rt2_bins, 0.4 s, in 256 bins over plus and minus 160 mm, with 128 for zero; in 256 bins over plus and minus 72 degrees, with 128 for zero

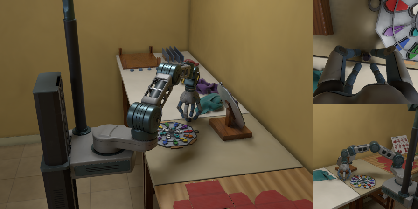R 526 334 28, 0 0 -100, -81 59 0, 44, tips 0 -32 157, 32 0 157, 0 32 157, -32 0 158. Base. Camera 20 -1304 884, 17 89 -42, 98 -19 0

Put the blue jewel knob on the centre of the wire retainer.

0 127 127 123 128 128 128 184 128 128 128 128 128 128 128 128 128 128 128 128 128 128 128
